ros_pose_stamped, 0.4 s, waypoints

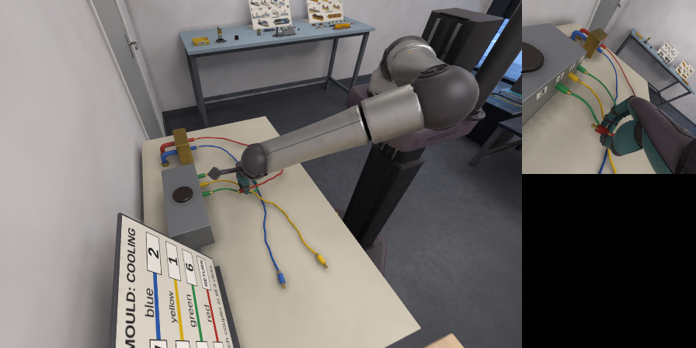R 547 11 76, -1 0 -100, -7 -100 0, 8, tips 15 33 125, 24 57 126, 7 56 126, -10 43 56, -22 42 50. Base. Camera 673 516 648, -24 -67 -70, -94 35 -1
pose: {position: {x: 0.5472, y: 0.0107, z: 0.0757}, orientation: {x: -0.999, y: 0.033, z: 0.003, w: 0.002}}
gripper: {position: 0.0081}
thumb: {thumb_x: 0.0149, thumb_y: 0.0334, thumb_z: 0.1246}
index: {index_x: 0.0242, index_y: 0.0569, index_z: 0.1258}
middle: {middle_x: 0.0073, middle_y: 0.0561, middle_z: 0.1258}
ring: {ring_x: -0.0102, ring_y: 0.0429, ring_z: 0.0559}
little: {little_x: -0.0221, little_y: 0.0420, little_z: 0.0505}
base: {forward: 0.0000, left: 0.0000, turn_left: 0.000}

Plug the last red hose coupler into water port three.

pose: {position: {x: 0.6061, y: 0.0106, z: 0.0614}, orientation: {x: -1.000, y: 0.029, z: 0.002, w: -0.001}}
gripper: {position: 0.0000}
thumb: {thumb_x: 0.0169, thumb_y: 0.0508, thumb_z: 0.1186}
index: {index_x: 0.0216, index_y: 0.0464, index_z: 0.1221}
middle: {middle_x: 0.0062, middle_y: 0.0472, middle_z: 0.1217}
ring: {ring_x: -0.0104, ring_y: 0.0431, ring_z: 0.0558}
little: {little_x: -0.0217, little_y: 0.0421, little_z: 0.0504}
